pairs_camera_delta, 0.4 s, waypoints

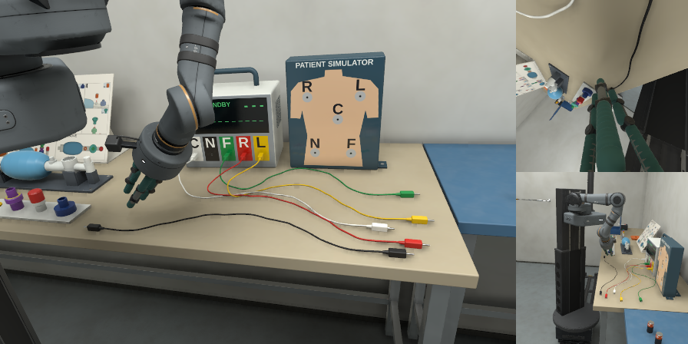R -274 52 784, -54 55 64, 68 73 -5, 26. Base. Camera 432, -8 -90 -43

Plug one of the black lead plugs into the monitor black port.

position x=-60 y=+35 z=-18 rotation rx=-0.7 ry=-14.1 rz=-4.6 | base forward=+0 left=+0 turn_left=+0.0
